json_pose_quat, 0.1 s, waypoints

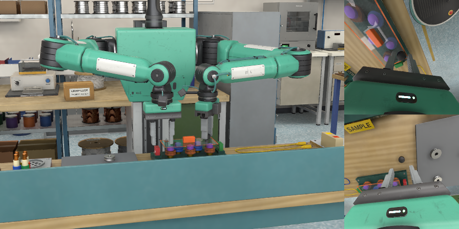R 637 -45 105, -1 0 -100, 6 -100 0, 44. L 491 131 76, 0 0 -100, -81 58 0, 33. Base. Camera 1965 -222 500, -96 15 -23, 15 99 0
{"right": {"position": [0.637, -0.045, 0.105], "rotation": [0.000, -0.999, -0.032, 0.003], "gripper": 0.044}, "left": {"position": [0.491, 0.131, 0.076], "rotation": [0.000, -0.457, 0.889, 0.000], "gripper": 0.033}, "base": [0.000, 0.000, 0.000]}

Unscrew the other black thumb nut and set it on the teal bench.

{"right": {"position": [0.637, -0.045, 0.104]}, "left": {"position": [0.491, 0.130, 0.076], "rotation": [0.000, -0.224, 0.975, 0.000], "gripper": 0.034}}
